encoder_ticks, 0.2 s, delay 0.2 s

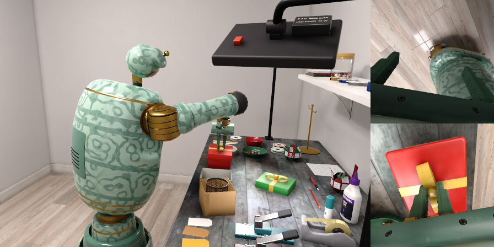R joints 114 7 -110 72 -98 86 -12, 574 -4 853, -1 6 -100, -75 66 4, 16. L joints 51 68 -88 133 65 -84 98, 285 271 647, -1 0 -100, 0 -100 0, 110. Torso joints 208. Camera -339 -1023 1307, 54 80 -24, 83 -56 1
3342,2124,799,2871,932,3030,1912,16,2625,2822,1041,3565,2788,1088,3165,110,208

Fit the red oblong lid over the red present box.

3326,2095,774,2850,914,3030,1925,0,2624,2822,1041,3565,2788,1088,3165,110,208
